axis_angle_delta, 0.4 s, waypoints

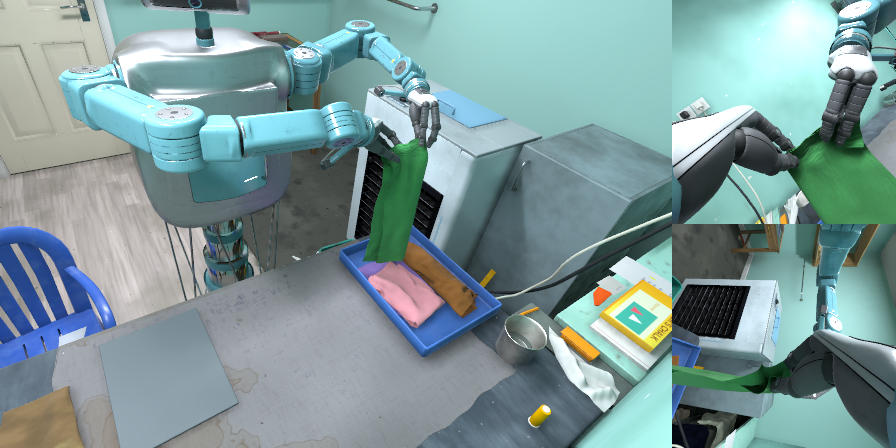R 370 316 383, 33 69 -64, -81 55 18, 0, tips 15 37 126, 21 51 126, 2 53 128. L 379 393 406, 56 -26 -79, -76 21 -61, 0, tips 17 -37 125, 23 -51 126, 2 -48 126. Base. Camera 945 -253 814, -62 46 -64, 53 84 9

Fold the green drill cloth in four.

right position: 0.2 -0.2 0.3; rotation: -0.82 0.55 -0.15 5.7; gripper: 0.0; thumb: 0.3 2.9 -1.3; index: -0.1 -1.7 -0.8; middle: 0.3 -1.3 -0.7
left position: 0.0 0.1 0.1; rotation: -0.33 0.47 -0.82 0.1; thumb: 0.1 -2.7 -1.1; index: -0.4 1.9 -0.9; middle: 0.3 0.9 -0.5
